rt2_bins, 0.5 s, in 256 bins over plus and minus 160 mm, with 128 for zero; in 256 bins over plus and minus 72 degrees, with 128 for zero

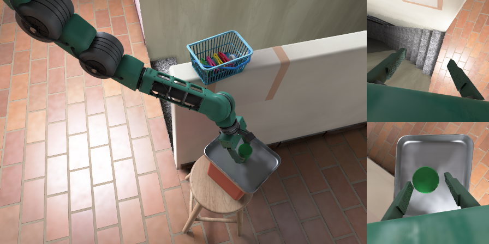R 444 -704 703, 26 -44 -86, -86 -50 0, 76. L 531 -56 1064, 14 -27 -95, -94 28 -21, 104. Base. Camera 38 -942 1596, 27 44 -86, 86 -51 1

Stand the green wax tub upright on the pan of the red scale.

0 117 146 194 128 128 128 68 128 128 128 128 128 128 0 128 128 128
